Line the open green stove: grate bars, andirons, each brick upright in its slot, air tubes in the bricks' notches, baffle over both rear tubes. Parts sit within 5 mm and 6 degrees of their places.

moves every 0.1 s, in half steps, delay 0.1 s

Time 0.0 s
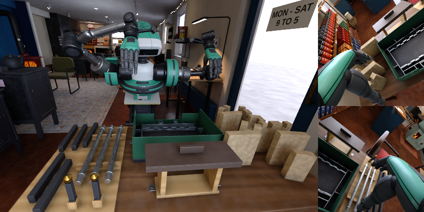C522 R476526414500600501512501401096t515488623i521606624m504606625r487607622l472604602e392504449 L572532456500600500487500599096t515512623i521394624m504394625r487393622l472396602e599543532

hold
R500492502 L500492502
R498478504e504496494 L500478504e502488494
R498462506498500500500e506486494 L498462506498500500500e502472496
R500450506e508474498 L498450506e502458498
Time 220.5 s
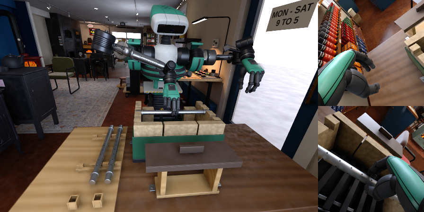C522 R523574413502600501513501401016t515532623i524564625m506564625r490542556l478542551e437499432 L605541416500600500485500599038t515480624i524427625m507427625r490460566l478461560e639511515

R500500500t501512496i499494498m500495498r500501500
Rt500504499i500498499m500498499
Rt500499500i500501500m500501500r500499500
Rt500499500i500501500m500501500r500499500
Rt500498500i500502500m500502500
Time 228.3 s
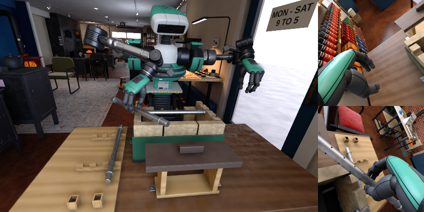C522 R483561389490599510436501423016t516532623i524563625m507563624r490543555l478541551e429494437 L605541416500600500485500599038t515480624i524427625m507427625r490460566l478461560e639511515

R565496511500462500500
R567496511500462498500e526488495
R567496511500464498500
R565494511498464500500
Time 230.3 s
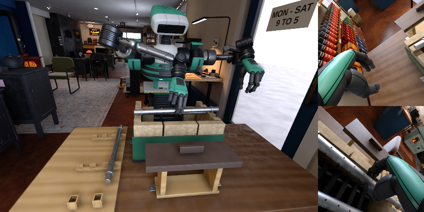C522 R525564395485599499512501401016t516532623i524563625m507563624r490543555l478541551e446494432 L605541416500600500485500599038t515480624i524427625m507427625r490460566l478461560e639512515

hold
hold
hold
R502502500500498502500
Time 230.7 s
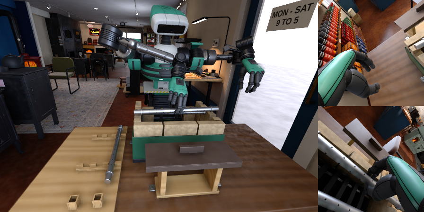C522 R525564395485599499512501401016t516532623i524563625m507563624r490543555l478541551e446494432 L605541416500600500485500599038t515480624i524427625m507427625r490460566l478461560e639512515

R504508500500498504500
R506514502500498506500
R506518502498498508500
R504522502
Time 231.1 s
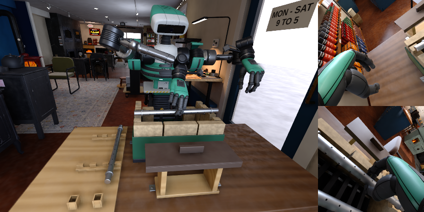C522 R525566395482598499514502401016t516532623i524563625m507563624r490543555l478541551e449495431 L605541416500600500485500599038t515480624i524427625m507427625r490460566l478461560e639512515

R502522502500500502500
R500522502
R500520500
R500516500
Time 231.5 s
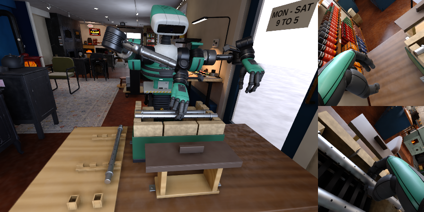C522 R526572395480598499514502401016t516532623i524563625m507563624r490543555l478541551e451497431 L605541416500600500485500599038t515480624i524427625m507427625r490460566l478461560e639512515

R500512500
R500506502
hold
hold
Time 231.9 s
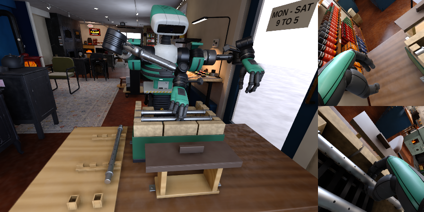C522 R526574395480598499514502401016t516532623i524563625m507563624r490543555l478541551e451498430 L605541416500600500485500599038t515480624i524427625m507427625r490460566l478461560e639512515

hold
R500500500t500508498i499496499m500496499
Rt500501500i500499500m500499500
Rt500499500i500501500m500501500
Rt500499500i500502500m500502500
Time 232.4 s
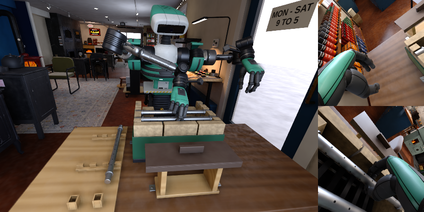C522 R526574395480598499514501401018t516531624i524563625m507564625r490543555l478541551e451498430 L605541416500600500485500599038t515480624i524427625m507427625r490460566l478461560e639512515

Rt500498500i500502500m500502500
Rt500498500i500503500m500503500
Rt500498500i500502500
Rm500503500
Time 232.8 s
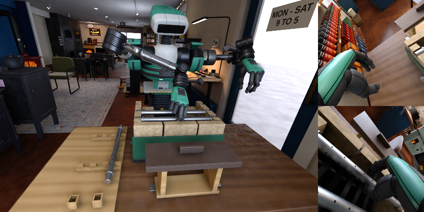C522 R526574395480598499514502401022t515529624i524566625m507566625r490543555l478541551e451498430 L605541416500600500485500599038t515480624i524427625m507427625r490460566l478461560e639512515

hold
hold
R500490500m500502500
R500476500
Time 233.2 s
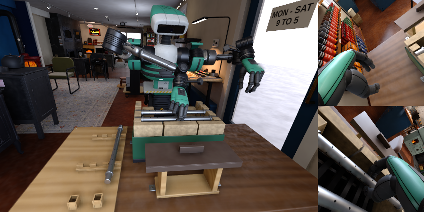C522 R526574396480598499514502401025t515528624i524567625m507568624r490543555l478541551e451498430 L605541416500600500485500599038t515480624i524427625m507427625r490460566l478461560e639512515

R498456500
R494430500500502500500t500499500r500499502l500499501
R482426497500512498500t500498500i500501500r500498504l500499503
R464448494502524494500r500497505
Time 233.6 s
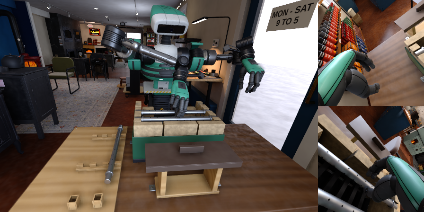C522 R525563395481598499512501401026t515527624i524567625m507569624r490543557l478541552e448492432 L605541416500600500485500599038t515480624i524427625m507427625r490460566l478461560e639512515

R449474491502532492500t500498501i500502501m500500501r500499506l501499505
R445494489502536492500
R443506491504536494500i500501500r500500503l500500503
R445508491502536494500r500500502l500500502
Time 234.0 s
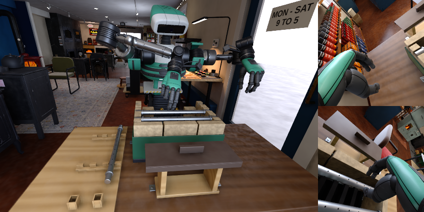C522 R514558393487599504488502401030t515525625i524569626m507569625r490541563l479540557e440492434 L605541416500600500485500599038t515480624i524427625m507427625r490460566l478461560e639512515

R445506491502536492500r500500502l500500502
R445506491502536492500r500500502e472502507
R443508491502536494500
R443506491502536494500
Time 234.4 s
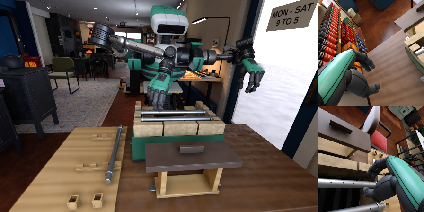C522 R503560391494600508461505408030t515525625i524569625m507569625r490541566l478540559e433493435 L605541416500600500485500599038t515480624i524427625m507427625r490460566l478461560e639511515

R443508491502536492500
R445506491502536492500
R445506491502536492500
R445506491502536492500
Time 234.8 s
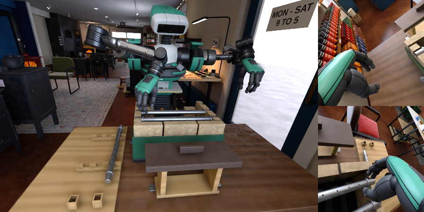C522 R491561389503600509438509422030t515525625i524569625m507569625r490541566l478540559e426495438 L605541416500600500485500599038t515480624i524427625m507427625r490460566l478461560e639511515

R444508493504536494500
R444508493504536494500
R445506491502536492500
R445506491502536492500
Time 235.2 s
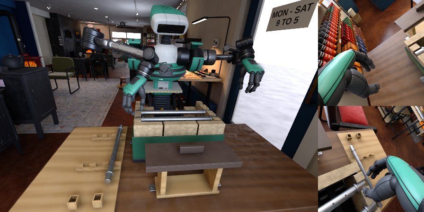C522 R479563388512599509420515442030t515525625i524569625m507569625r490541566l478540559e420498440 L605541416500600500485500599038t515480624i524427625m507427625r490460566l478461560e639511515

R446510493502534494500
R446518493502534494500e475510513
R445534491502536492500e477512513
R447556491504536492500
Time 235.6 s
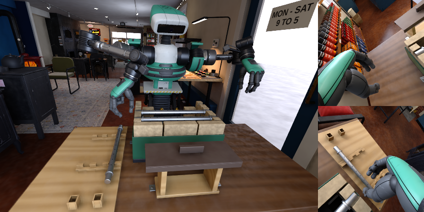C522 R467566386519598506408520466030t515525625i524569625m507569625r490541566l478540559e414500443 L605541416500600500485500599038t515480624i524427625m507427625r490460566l478461560e639511515

R454580494504530494500
R466596496502520496500
R480596497500512498500
R490588499498508498500
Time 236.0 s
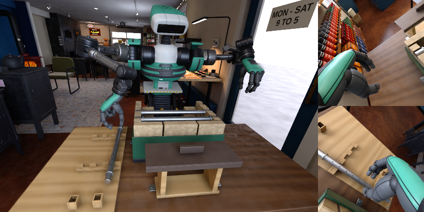C522 R458585384525597504404525485030t515525625i524570625m507569625r490541566l478540559e413508443 L605541416500600500485500599038t515480624i524427625m507427625r490460566l478461560e639511515

R496570500
R498544500
R500522500500500500500
R500508500
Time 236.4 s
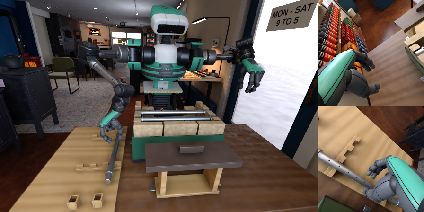C522 R458598384525597503404526487030t515525625i524570625m507569625r490541566l478540559e414513442 L605541416500600500485500599038t515480624i524427625m507427625r490460566l478461560e639511515

hold
hold
R500510504
R500522508500500502500
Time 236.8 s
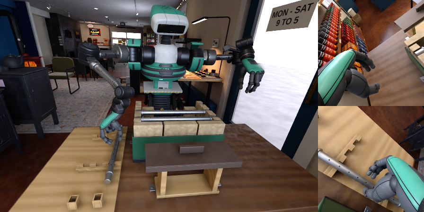C522 R458599384525597503404526487030t515525625i524570625m507569625r490541566l478540559e414513442 L605541416500600500485500599038t515480624i524427625m507427625r490460566l478461560e639511515

R500532508
R500536504t500502500i500498500m500498500
R500534502t500506499m499498499r500500499e510508494
R500526500t500501500m500499500r500499500
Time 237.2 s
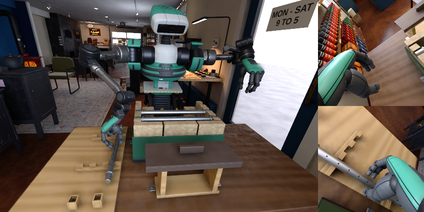C522 R458605385525597503404525487029t515525625i524569625m507569625r490541566l478540559e415516441 L605541416500600500485500599038t515480624i524427625m507427625r490460566l478461560e639511515

R500514500
hold
hold
Rt500503500i500497500m500497500
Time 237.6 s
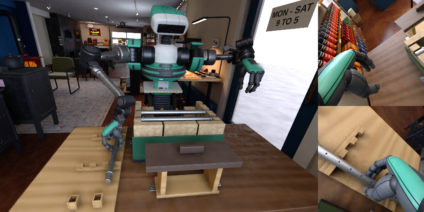C522 R458609385525597503404525487026t515526625i524568625m507568625r490540566l478540559e416517440 L605541416500600500485500599038t515480624i524427625m507427625r490460566l478461560e639511515

Rt500505500i500495500m500495500
Rt500505500i500495500m500495500
Rt500505500i500499500m500494500
Rt500501499i500499499m500498499
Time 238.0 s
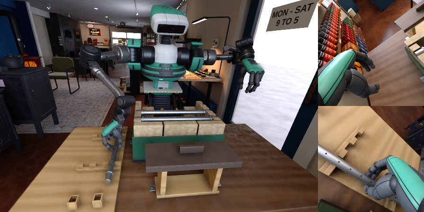C522 R458609385525597503404525487018t515530625i524564625m507564626r490540566l478540559e416517440 L605541416500600500485500599038t515480624i524427625m507427625r490460566l478461560e639511515

Rt501508498i499495499m499496498r500501499
Rt501515495i499492498m499493496r500500497l501500498
R500498500t502519494i498490497m499491496
R500496500r500500497l501500497
R500488500m500490496r500500497
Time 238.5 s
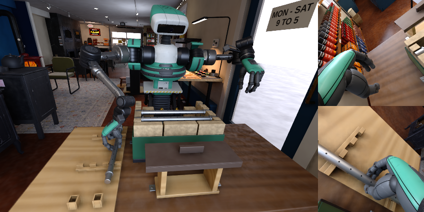C522 R458609385525597503404525487016t515532624i523563625m506563625r490540563l479540557e416517440 L605541416500600500485500599038t515480624i524427625m507427625r490460566l478461560e639511515

R500474500i499490497r500500497l500500498
R500450500r500500497l500500498
R500428500
R502408502t501518494r500501497l500501498
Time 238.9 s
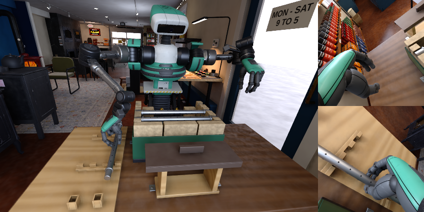C522 R458599385525597503404525487016t515532624i524563625m507563625r491540559l479540554e414513442 L605541416500600500485500599038t515480624i524427625m507427625r490460566l478461560e639511515

R502396504
R508390506500494500500
R515392511500488500500r499501499l500501498e489460515
R527398521500480500500e495456512
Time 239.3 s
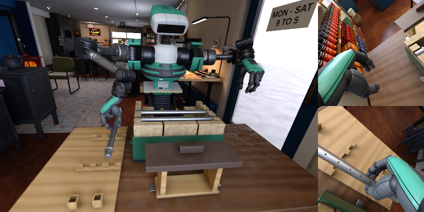C522 R459576387525597504405525483016t515532624i524563625m507563625r490541557l479541552e410505445 L605541416500600500485500599038t515480624i524427625m507427625r490460566l478461560e639511515

R540410530500472502500
R548434536500466502500r500501499
R550462540500464500500
R552480537500464500500
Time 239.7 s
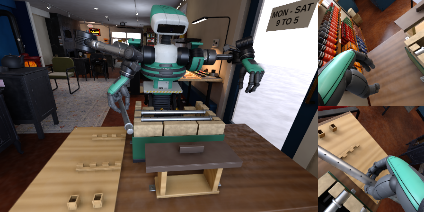C522 R468563393522597508410524464016t515532624i524563625m507563625r490542556l478542551e410499447 L605541416500600500485500599038t515480624i524427625m507427625r490460566l478461560e639511515

R552490537500464500500
R552496537502462500500
R552496539500462500500
R552496539500462500500
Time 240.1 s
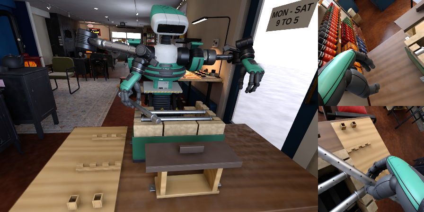C522 R480561403518597515426524437016t515532624i524563625m507563625r490542556l478542551e412497445 L605541416500600500485500599038t515480624i524427625m507427625r490460566l478461560e639511515

R552496539500464500500
R552496539500464500500e518486491
R552496539500462500500
R552496539502462500500
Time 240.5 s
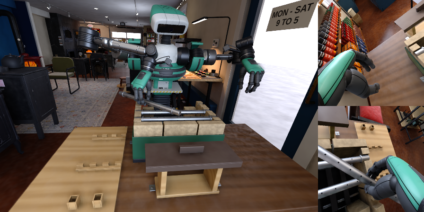C522 R492561412513597519446523419016t515532624i524563625m507563625r490542556l478542551e416495443 L605541416500600500485500599038t515480624i524427625m507427625r490460566l478461560e639511515

R552496537502464500500
R552496539500464500500
R552496539500464498500
R552496539502464498500
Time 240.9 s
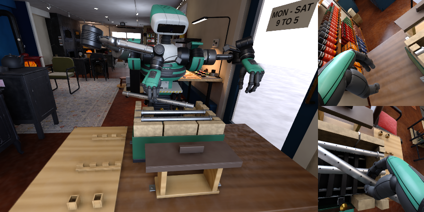C522 R503560420507597523471524407016t515532624i524563625m507563625r490542556l478542551e422494440 L605541416500600500485500599038t515480624i524427625m507427625r490460566l478461560e639511515

R552494539502462500500
R552494539500462500500
R552496539500464498500e531492488
R546498536502468498500e534494490
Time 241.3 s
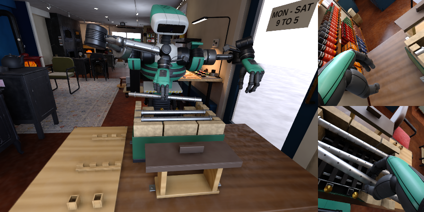C522 R514560429501597524498524403016t515532624i524563625m507563625r490542556l478542551e429493437 L605541416500600500485500599038t515480624i524427625m507427625r490460566l478461560e639511515

R540500530502472500500e526494491
R525510519500482500500
R512520507500492498500t503518494r500501499
R502516504
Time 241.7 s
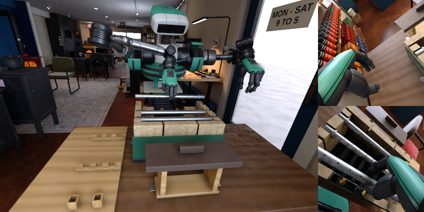C522 R520562433497597525512525404016t515532624i524563625m507563625r490542556l478542551e434493435 L605541416500600500485500599038t515480624i524427625m507427625r490460566l478461560e639511515

hold
R500498500500500500500
hold
R500500500
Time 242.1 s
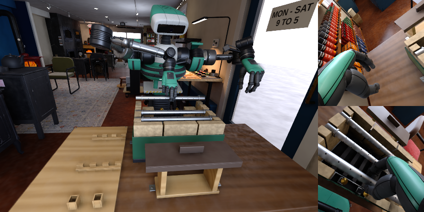C522 R520563434497597525513525404016t515532624i524563625m507563625r490543556l478542551e434494435 L605541416500600500485500599038t515480624i524427625m507427625r490460566l478461560e639511515

R500508500
R500516500
R500524500
R500528500500498500500
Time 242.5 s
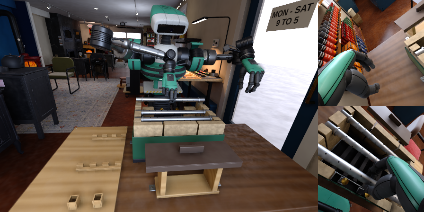C522 R520567433497597525513525404016t515532624i524563625m507563625r490543556l478542551e435495434 L605541416500600500485500599038t515480624i524427625m507427625r490460566l478461560e639511515

R500528500
R500526500500500500500
R500522500
R500516500
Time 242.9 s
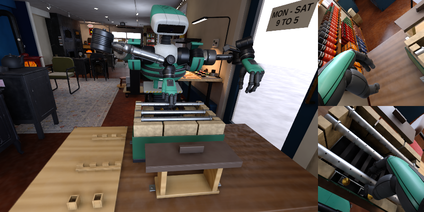C522 R520573433497597526513526404016t515532624i524563625m507563625r490543556l478542551e435498433 L605541416500600500485500599038t515480624i524427625m507427625r490460566l478461560e639511515

R500508500
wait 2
R500500502t501514496i499493498m499493498
Rt500505499i500498500m500498500
Rt500499500i500501500m500501500
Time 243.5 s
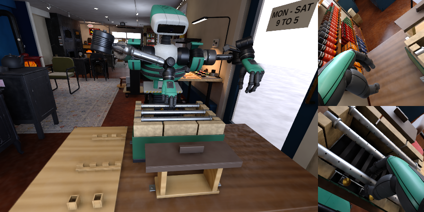C522 R520574433497597525513526404016t515532624i524563625m507563626r490543556l478542551e436499433 L605541416500600500485500599038t515480624i524427625m507427625r490460566l478461560e639511515

Rt500499500i500501500
Rt500498500i500502500m500502500
Rt500498500i500502500m500502500
Rt500495500i500505500m500505500r500499501l500499501
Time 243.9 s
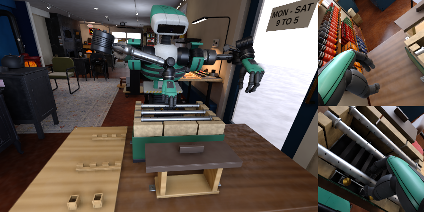C522 R520574434497597525513526404021t515529625i524565626m507565626r490543556l478542551e436499433 L605541416500600500485500599038t515480624i524427625m507427625r490460566l478461560e639511515

Ri500504500r500499502l501498503
Rr500500505l501498505
Rr500499504
R500496500r500499506 L498500498t500498500i500503500m499502500
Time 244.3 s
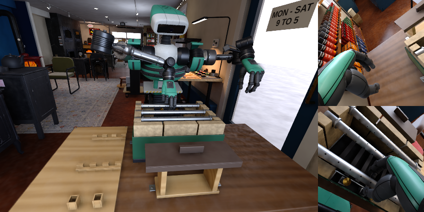C522 R520574434497597525513526404029t515525625i524569626m507569626r490542560l479539555e436499433 L605541416500600500485500599038t515480624i524427625m507427625r490460566l478461560e639511515

R500484500r500499505l500500502 L492500490500500502500t500496500i500505500m499504500
R500468496t500502500i499499500m499499500r500499504l500500504 L483502481500500504500m500504500
R499450482500500498500t500506499i499497499m499497499l500500503 L468506464498500508500t500496500i500503500m500504500
R500440464498500494500t500502500i500498500m500498500r500500501 L453510448499500510500
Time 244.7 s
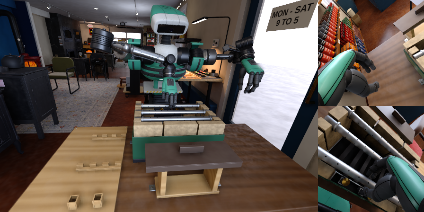C522 R520568432498597525513525404026t515527624i523568625m506568625r490540565l479539559e434496434 L601542412497600500485500599029t515476624i524432625m506431625r490460566l478461560e639509511

R501458432495502488500 L441512435499502512500t500494499i499504499m500502499r500500499l501500499
R501484404495502484500 L434514427497502514500t500500501i500501500m500501500r500501500l501500500e480460427
R502496390495502482500 L432514423497500516500t500496500i499502500m500502500r500500499
R502498388493502482500e482516503 L434512423497500516500t501488497i499506499m500506499r500499498l500499498
